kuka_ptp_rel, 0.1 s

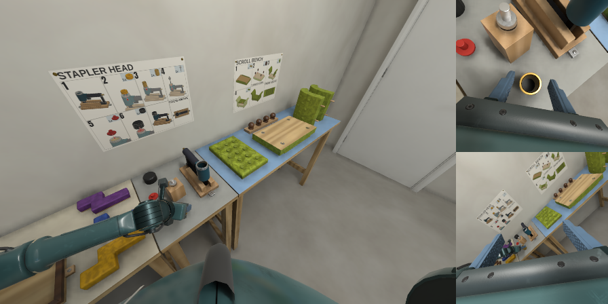R joints 140 131 -53 138 -44 89 31, 171 -354 515, 88 36 -30, 23 -88 -41, 110. L joints 36 49 -71 120 -163 67 63, 438 164 54, 58 -10 -81, -19 -98 -1, 62. Torso joints 474. Base. Head -3 40. Camera 114 -4 591, 77 -4 -64, -5 -100 0

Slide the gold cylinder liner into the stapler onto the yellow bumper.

R: PTP_REL {A1 0.09, A2 0.14, A3 -0.08, A4 0.04, A5 0.02, A6 0.04, A7 -0.10}
L: PTP_REL {A1 0.21, A2 -0.05, A3 -0.40, A4 -0.07, A5 -0.27, A6 0.05, A7 0.51}
